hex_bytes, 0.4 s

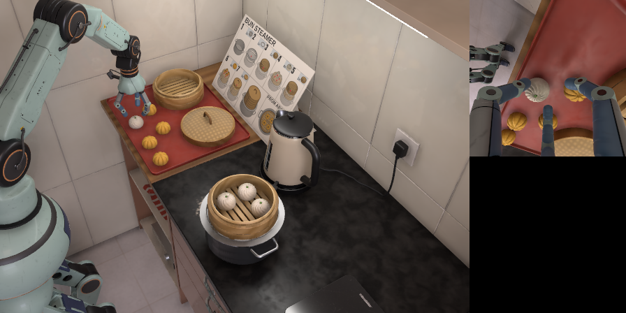R -350 1107 1360, 0 100 -5, 86 2 51, 59, tips 0 -39 147, 34 20 147, -29 17 146. Base. Camera 1159, 0 70 71, 100 0 0

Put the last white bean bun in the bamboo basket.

80F80A90F8008008008C0800800800800800800800800800800800800
